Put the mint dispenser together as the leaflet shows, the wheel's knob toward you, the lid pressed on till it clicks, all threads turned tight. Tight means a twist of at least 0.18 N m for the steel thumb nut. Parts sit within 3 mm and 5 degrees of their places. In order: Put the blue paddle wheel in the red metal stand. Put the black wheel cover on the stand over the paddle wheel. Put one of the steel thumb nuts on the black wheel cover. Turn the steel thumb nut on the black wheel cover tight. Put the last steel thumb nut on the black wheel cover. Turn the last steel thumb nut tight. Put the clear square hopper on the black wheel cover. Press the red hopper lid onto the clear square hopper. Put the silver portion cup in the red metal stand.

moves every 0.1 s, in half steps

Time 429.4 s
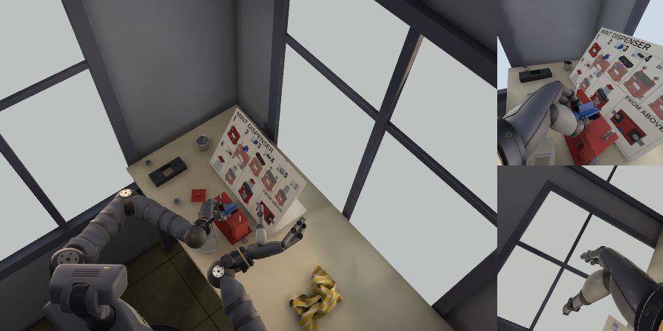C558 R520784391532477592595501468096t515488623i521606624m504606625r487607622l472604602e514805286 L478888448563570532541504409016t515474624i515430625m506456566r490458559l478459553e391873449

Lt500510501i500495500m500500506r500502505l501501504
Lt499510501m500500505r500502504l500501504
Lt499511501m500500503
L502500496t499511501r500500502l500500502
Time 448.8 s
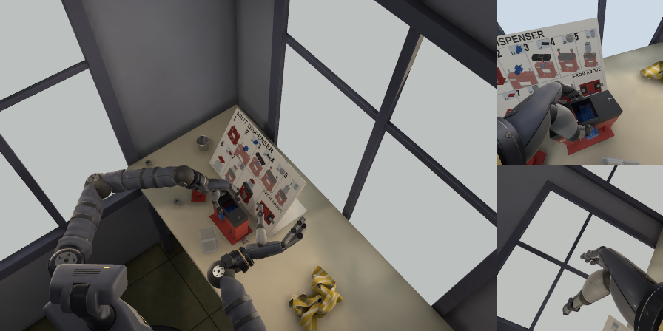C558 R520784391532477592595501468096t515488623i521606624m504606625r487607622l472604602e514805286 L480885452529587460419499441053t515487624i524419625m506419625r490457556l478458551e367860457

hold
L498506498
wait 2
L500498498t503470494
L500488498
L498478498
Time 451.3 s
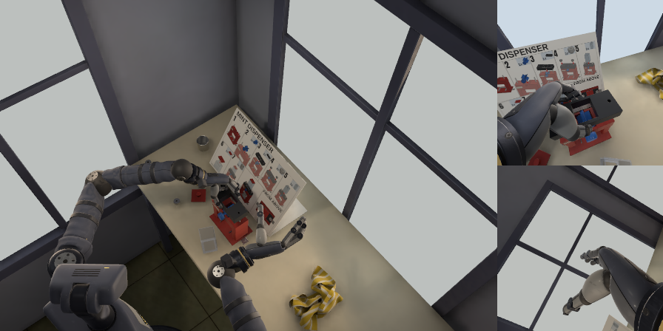C558 R520784391532477592595501468096t515488623i521606624m504606625r487607622l472604602e514805286 L480876451529587459419499442053t515487624i524418625m506419625r490457556l478458551e368856458

L500512500
L500510500
L500510498
L500512498
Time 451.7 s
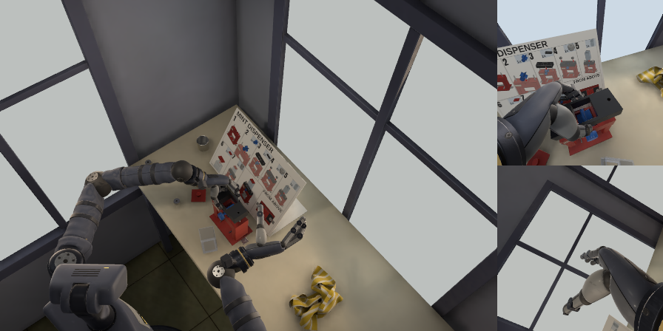C558 R520784391532477592595501468096t515488623i521606624m504606625r487607622l472604602e514805286 L480878452529586459419500441053t515486624i524418625m506418625r490457556l478458551e368858458

L500512498
L500510498
L498510498
L498510500
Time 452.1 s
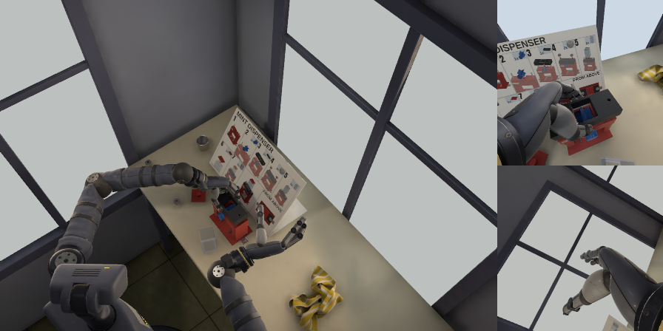C558 R520784391532477592595501468096t515488623i521606624m504606625r487607622l472604602e514805286 L480881451529586459419499441053t516486624i524418625m506418625r490457556l478458551e367859458

L498510500
L500510500
L500508498
L500510498
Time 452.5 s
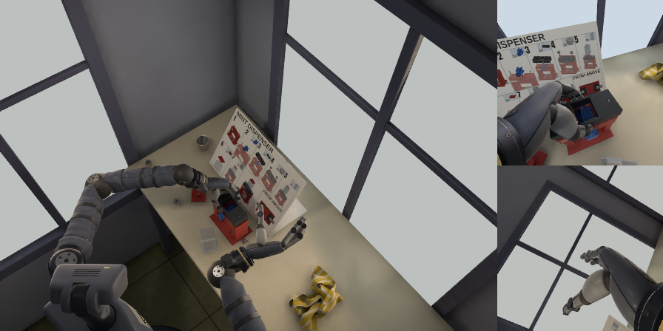C558 R520784391532477592595501468096t515488623i521606624m504606625r487607622l472604602e514805286 L480883452529587459419499441053t516486624i524418625m506418625r490457556l478458551e367860457

L498510500
L498510500
L498508500
L498506498
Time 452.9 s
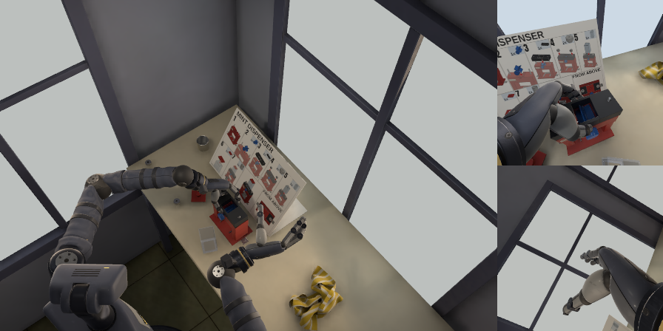C558 R520784391532477592595501468096t515488623i521606624m504606625r487607622l472604602e514805286 L480885452529587459419500442053t516486624i524418625m506418625r490457556l478458551e367861457

L500498498
hold
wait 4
L498500500
L498504498
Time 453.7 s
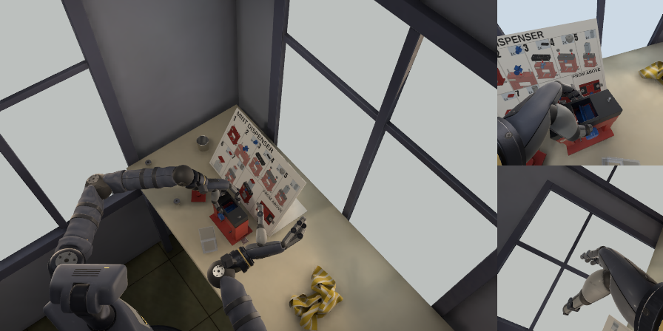C558 R520784391532477592595501468096t515488623i521606624m504606625r487607622l472604602e514805286 L480885452529587459419499442053t516486624i524418625m506418625r490457556l478458551e367861457

L498506498
hold
L500506498
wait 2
L498496498
L498486498
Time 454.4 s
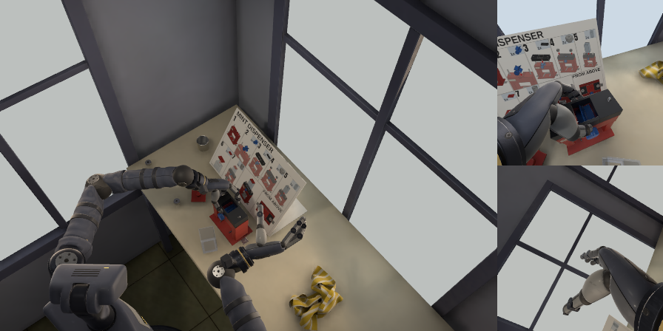C558 R520784391532477592595501468096t515488623i521606624m504606625r487607622l472604602e514805286 L480885452529587459419500442053t516486624i524418625m506418625r490457556l478458550e367861457

L500478498
L500474498
L498474498
L498476500
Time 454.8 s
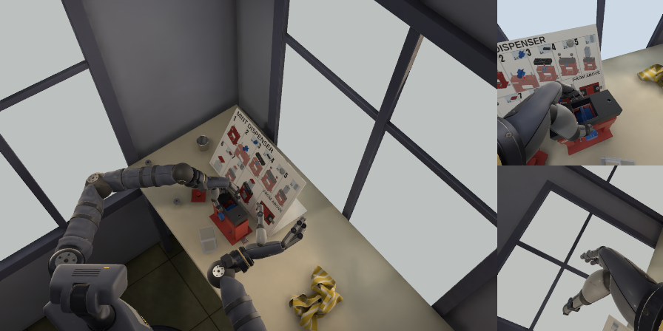C558 R520784391532477592595501468096t515488623i521606624m504606625r487607622l472604602e514805286 L480881451529587459419499441053t516486624i524418625m506418625r490457556l478458551e367859458

L500476500
L500476500
L498476500
L498478498
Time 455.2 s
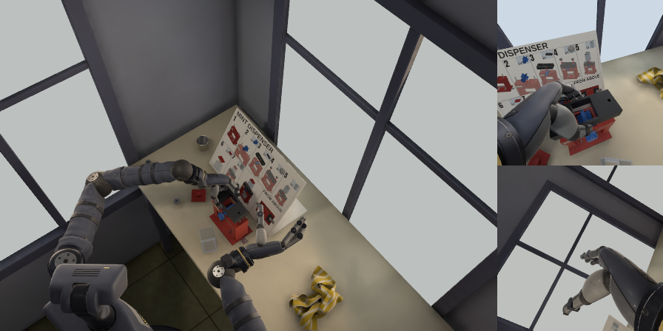C558 R520784391532477592595501468096t515488623i521606624m504606625r487607622l472604602e514805286 L480876452529587459419499441053t516486624i524418625m506418625r490457556l478458551e368857458

L500486500
L500494500
hold
hold
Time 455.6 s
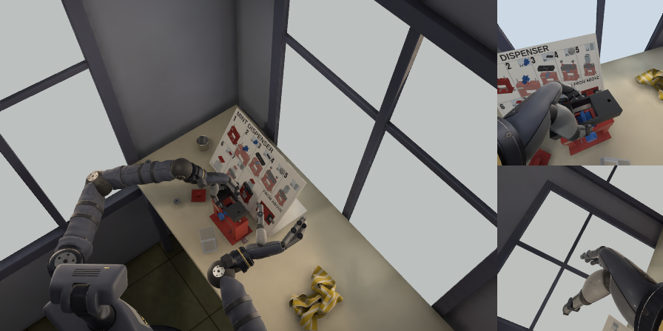C558 R520784391532477592595501468096t515488623i521606624m504606625r487607622l472604602e514805286 L480874451529587459419499442053t516486624i524418625m506418625r490457556l478458551e368857458

L500502500502498500500
L500506500
L498508498500498500500
L498510500
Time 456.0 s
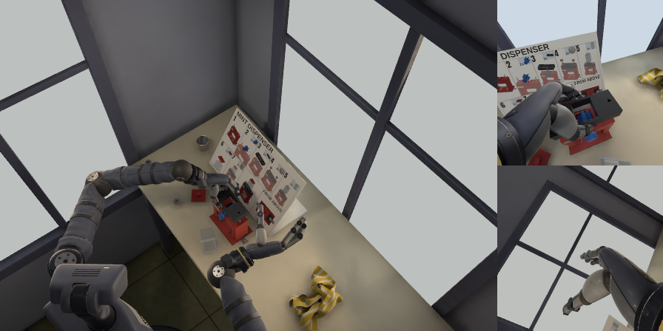C558 R520784391532477592595501468096t515488623i521606624m504606625r487607622l472604602e514805286 L480876451529587460420500440053t516486624i524418625m506418625r490457556l478458551e368857458

L500510500
L500510500
L500510500
L500510500
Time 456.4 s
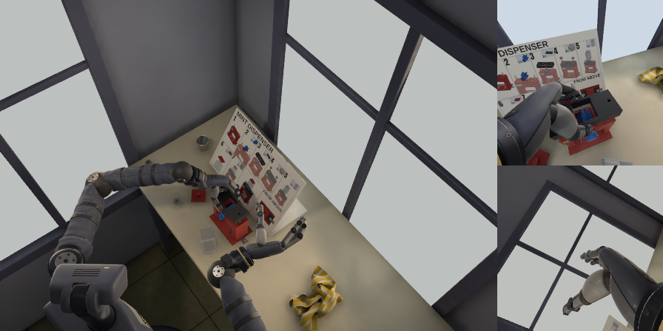C558 R520784391532477592595501468096t515488623i521606624m504606625r487607622l472604602e514805286 L480878451529587460420500440053t516486624i524418625m506418625r490457556l478458551e368858458

L498510500
L498510500
L500510500
L500510498
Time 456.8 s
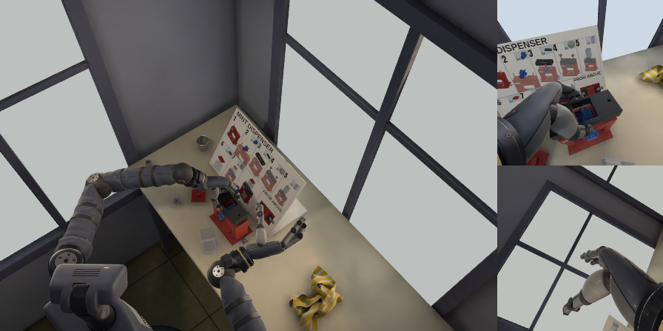C558 R520784391532477592595501468096t515488623i521606624m504606625r487607622l472604602e514805286 L480880452529587460420500440053t516486624i524418625m506418625r490457556l478458551e367859458

L500510498
L500510500
L498512500
L498510500
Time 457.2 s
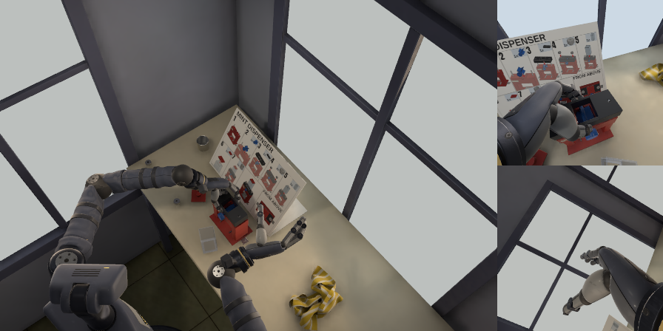C558 R520784391532477592595501468096t515488623i521606624m504606625r487607622l472604602e514805286 L480883451529587460420500440053t516486624i524418625m506418625r490457556l478458551e367861457

L500510500
L500510500
L500508500
hold
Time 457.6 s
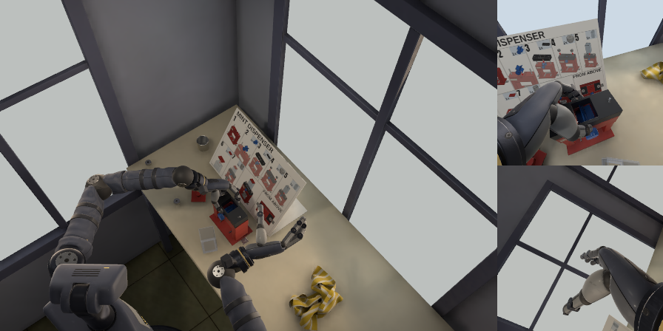C558 R520784391532477592595501468096t515488623i521606624m504606625r487607622l472604602e514805286 L480885452529587460420500440053t516486624i524418625m506418625r490457556l478458551e367862457

hold
Lt500477496i499511499m500513497
Lt500492499i499504500m500505499
Lt500501500i500499500m500499500
Lt500502500i500498500m500498500
Lt500503500i500496500m500497500
Lt500503500i500496500m500496500
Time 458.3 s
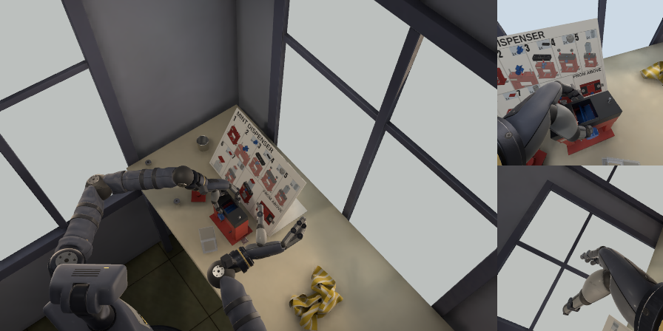C558 R520784391532477592595501468096t515488623i521606624m504606625r487607622l472604602e514805286 L480885452529587460420500440058t515489624i524416626m507416625r490457556l478458551e367862457

Lt500511500i500490500m500490500r500502503l500502504
Lt500509500i500494500m500493500r500501503
Lt500506500r500502506l501502508
Lt500501500r500500504l501501507
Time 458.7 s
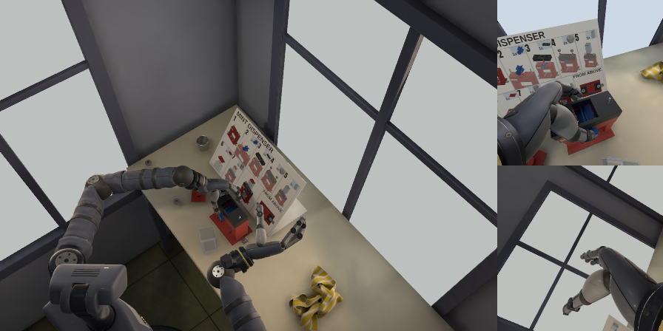C558 R520784391532477592595501468096t515488623i521606624m504606625r487607622l472604602e514805286 L480885452529587460420500440076t515499624i524408626m507408625r490459560l478461555e367862457

Lr500500504l501500507
Lt500499500r500500502l500500506
Lr500500502l500500506
hold
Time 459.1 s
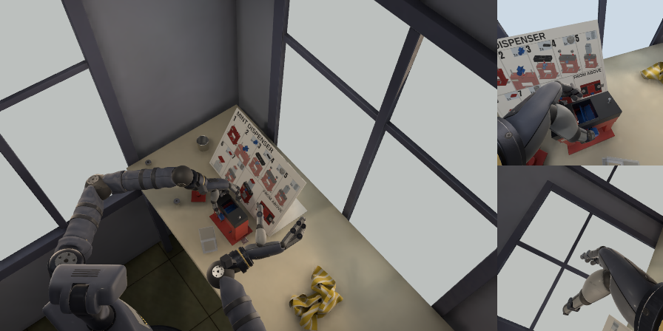C558 R520784391532477592595501468096t515488623i521606624m504606625r487607622l472604602e514805286 L480884452529587461420500440076t515499624i524408626m507408625r490459564l479462561e367861457

Lr500501501
Lr500501501
hold
L502504500l500499502
L498486504l500499501e496488502
L491464511498500500500i500499500l500499498
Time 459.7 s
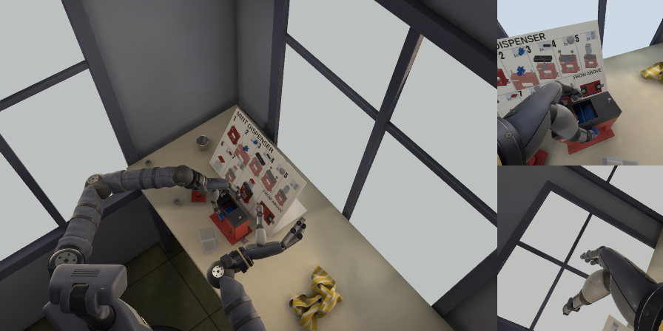C558 R520784391532477592595501468096t515488623i521606624m504606625r487607622l472604602e514805286 L480883452529587460420500440075t515498624i524408626m507408625r490460566l479461563e367860457

L472448526498492504500t500495500i500502500m500502500r500500499l500500497
L453448538499482510500t500489500i500505500m500505499r500500497l500500497
L440470547499474516500t500497500i500501500m500502500r500501500
L434494550500470520500t500491500i500505500m500506500r500500498l500500497
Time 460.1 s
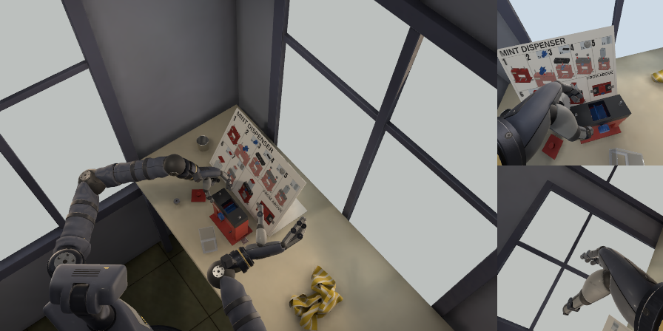C558 R520784391532477592595501468096t515488623i521606624m504606625r487607622l472604602e514805286 L470874460528589463428494431065t515491625i524411626m507411625r490460564l479461560e362854458

L434508550500468520500t500504500i500500499m500500501r500500502l500500499
L436512549501468518500t500503500i500501500m499500500
L436514547501468518500m500499500l500500501e466482499
L434516546501468518500t500501500i500501501m500501500
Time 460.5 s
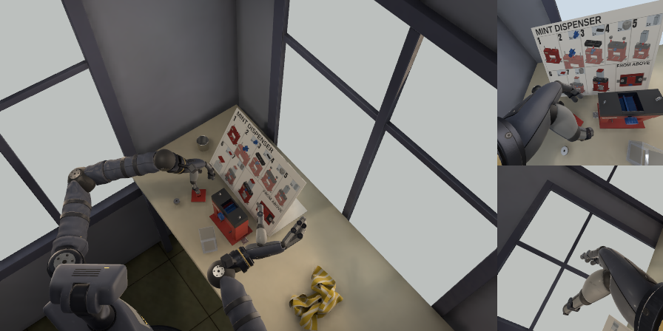C558 R520784391532477592595501468096t515488623i521606624m504606625r487607622l472604602e514805286 L456877471523592470448485416066t515493625i524412625m506412625r490460566l478461559e354851458

L434518548501466518500i500501500m500501500
L436520547501466518500t500499500i500502500m500502500
L436520547503466518500t500494500m500503500r500500499
L436522547503466516500t500498500i500502500m500502500r500500499
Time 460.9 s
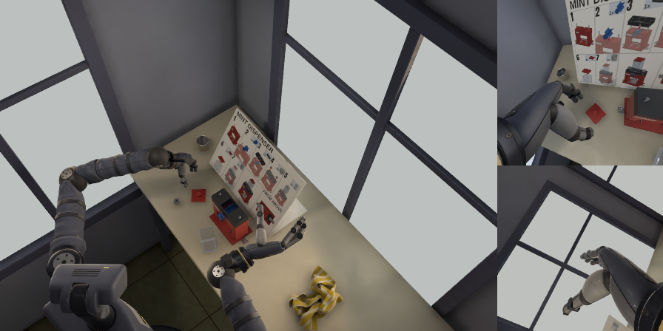C558 R520784391532477592595501468096t515488623i521606624m504606625r487607622l472604602e514805286 L443880480519595475471481406065t515493625i524414626m506414626r490460566l478461559e348850458

L436520547503466516500t500493500i500504500m500504500l501500499
L436520545505466516500t499500500i500502500m500501500r500500501l501500500
L436522545505466514500t500495500i500501500m500503500r500499500e478492496
L436522545505466514500t500501500m500501500r500500501e480494496
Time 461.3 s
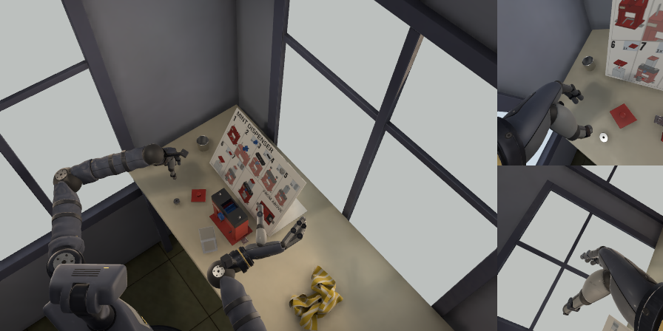C558 R520784391532477592595501468096t515488623i521606624m504606625r487607622l472604602e514805286 L427886492513598483501483401056t515488625i524417626m506417626r490460566l479461559e343849457

L436520547505466514500i500501500
L436522545505464512500t500501500i500500499m500501500
L438524545507464511500i500502500
L438524547507464511500t500499500i500502500
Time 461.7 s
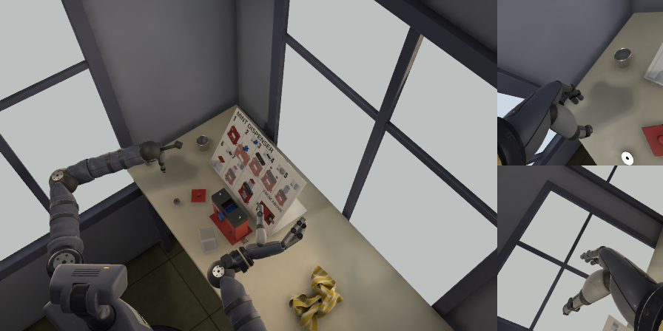C558 R520784391532477592595501468096t515488623i521606624m504606625r487607622l472604602e514805286 L412891502508599490529488405055t515488625i524417625m506418626r490460566l479461559e340850456

L438526545509466509500t500495499i500503500m500503499r500500499
L439528543509466509500t500498500m500502500
L445532539507466509500t500494500i500503500m500504500
L455534534507470507500t499500500i500501500m500500501
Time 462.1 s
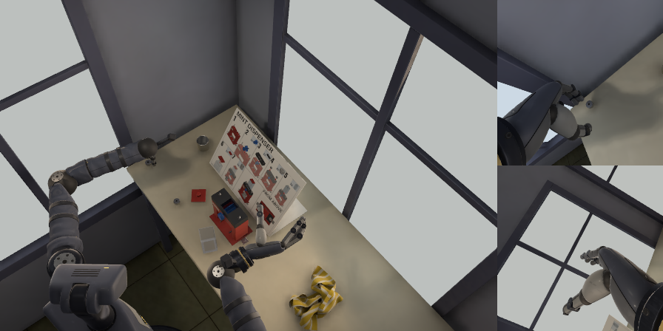C558 R520784391532477592595501468096t515488623i521606624m504606625r487607622l472604602e514805286 L399897512503600497553496416049t515485624i524421625m506421625r490460566l479461559e339852456

L472536522506478505500t500501500m500499500e506504501
L487532509504486504500m500499500
L496518502
L498508500
